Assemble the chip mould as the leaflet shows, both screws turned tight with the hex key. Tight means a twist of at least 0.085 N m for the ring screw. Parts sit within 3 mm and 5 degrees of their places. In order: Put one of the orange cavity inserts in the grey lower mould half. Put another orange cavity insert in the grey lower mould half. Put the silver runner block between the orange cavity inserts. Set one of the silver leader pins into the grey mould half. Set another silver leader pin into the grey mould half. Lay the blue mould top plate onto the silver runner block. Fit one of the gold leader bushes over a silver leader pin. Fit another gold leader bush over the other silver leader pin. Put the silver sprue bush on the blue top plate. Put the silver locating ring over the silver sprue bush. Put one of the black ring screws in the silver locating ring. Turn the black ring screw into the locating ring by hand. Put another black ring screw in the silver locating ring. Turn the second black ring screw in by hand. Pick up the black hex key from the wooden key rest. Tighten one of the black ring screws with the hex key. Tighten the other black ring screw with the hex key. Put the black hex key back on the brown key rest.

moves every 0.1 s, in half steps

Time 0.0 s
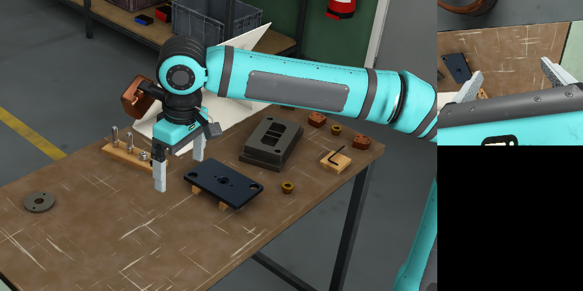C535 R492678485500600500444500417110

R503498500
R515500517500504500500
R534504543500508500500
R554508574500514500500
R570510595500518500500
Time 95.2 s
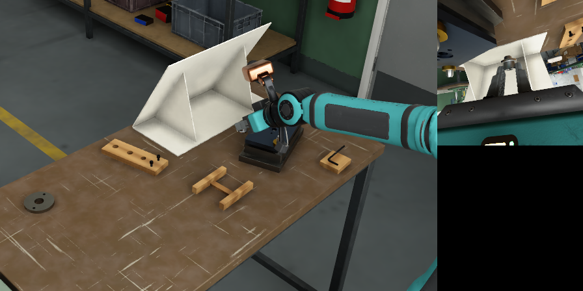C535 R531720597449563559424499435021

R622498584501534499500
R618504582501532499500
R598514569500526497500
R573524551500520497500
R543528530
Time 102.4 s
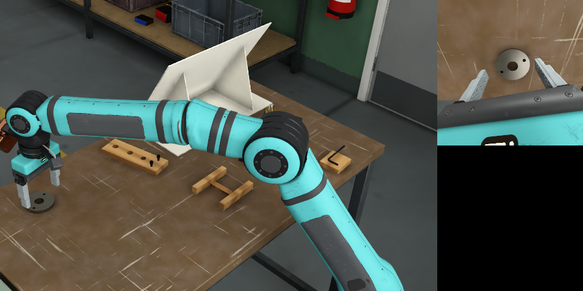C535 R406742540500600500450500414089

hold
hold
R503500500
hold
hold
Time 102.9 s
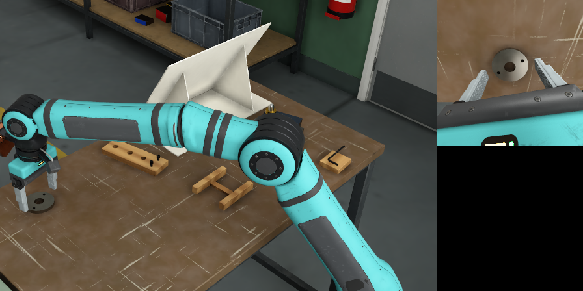C535 R405744539500600500450500413089

hold
hold
hold
R504494501
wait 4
R500508503500498500500
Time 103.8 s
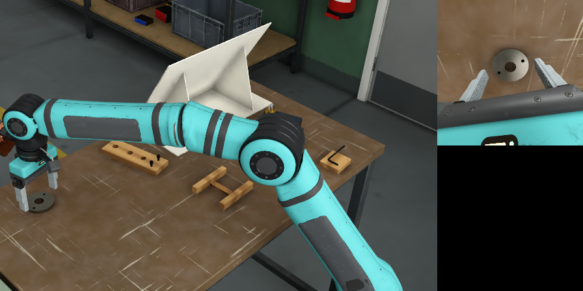C535 R405743540500600500450500413089

R499520504500494500500
R499526504
R500520503
R503508500
hold
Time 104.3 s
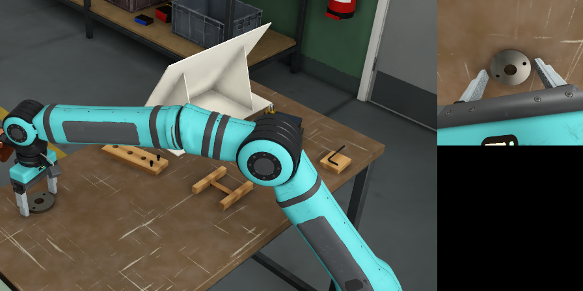C535 R405748540500600500453500412089

hold
hold
R501498501500500500460
R501498501500500500460
R501496501500500500460
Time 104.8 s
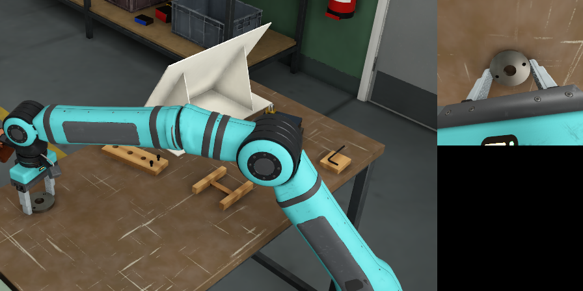C535 R405748540500600500453500412071

R503496500499500501490
R503496500500500500490
R503496500500500500490
hold
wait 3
R503484500
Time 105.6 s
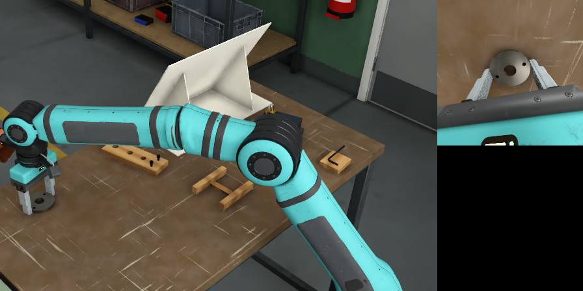C535 R405748540500600500453500412071

R506472500
R530454501
R561444503500502500500
R598442505500504500500
R619448506
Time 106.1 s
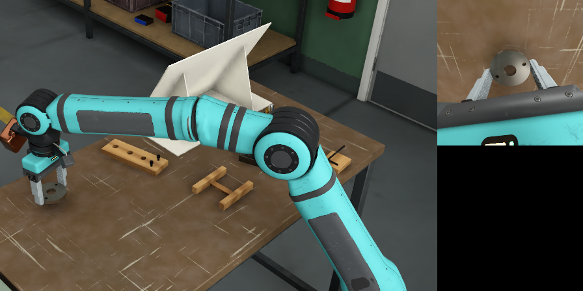C535 R415739541500600500452500413071

R632458507500504500500
R636464505500504500500
R639468505500504500500
R639468505500504500500
R637468507500504500500
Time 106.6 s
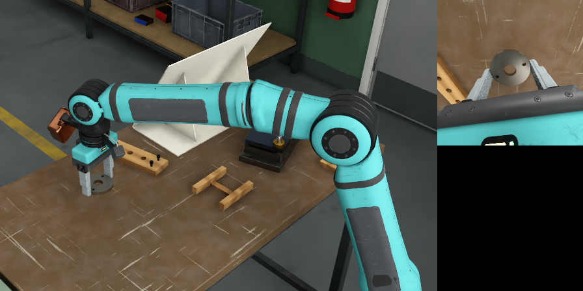C535 R444733542500600500449500414071

R637468507500504500500
R637468510500504500500
R637470512500504500500
R636470520501504499500
R635472527501504499500
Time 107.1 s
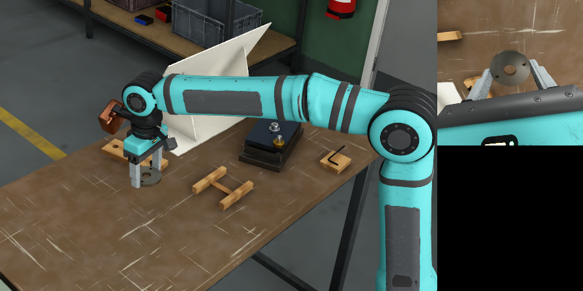C535 R473727545499600500446500416071

R632474538501504499500
R631478545499504499500
R627480555499504499500
R623482565500504500500
R618482574501504499500
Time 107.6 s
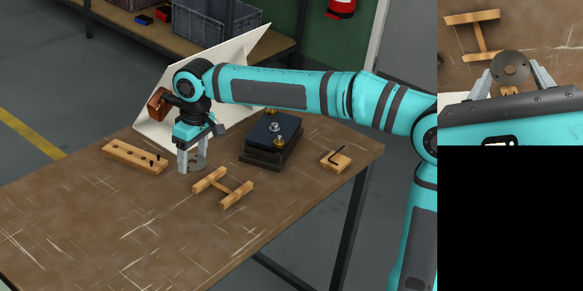C535 R500723556499600499444499417071

R614484581501504499500
R608488590501504499500
R603490595501504499500
R597492601501504499500
R596492603501504499500
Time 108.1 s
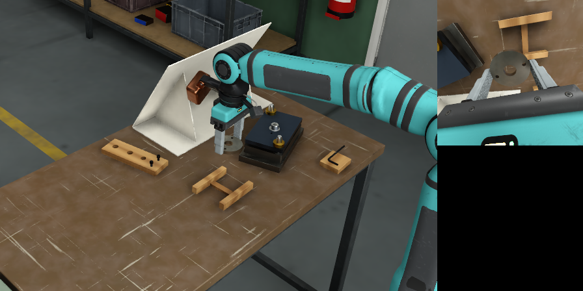C535 R521722575500600499441499419071

R594494604501504499500
R594494604501504499500
R593494605501504499500
R593494605501504499500
R593498605501504499500
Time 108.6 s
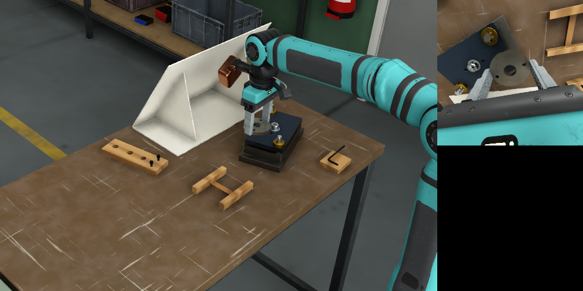C535 R541721597500600499439499421071

R589504601501504499500
R573514583
R554522560501502499500
R529526533
R513520515
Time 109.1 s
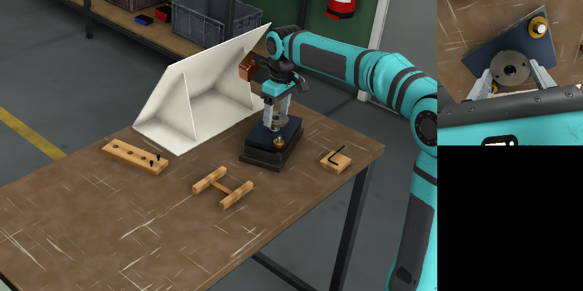C535 R554726612500600499437500422071

hold
hold
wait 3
R498496496
hold
hold
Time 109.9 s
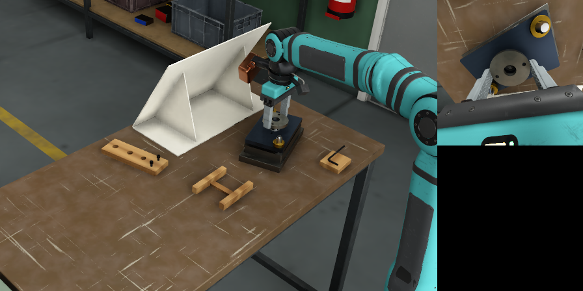C535 R553727612500600500437500422071

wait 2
R501502496
R500506494
R500510494
R501508496
R500506497
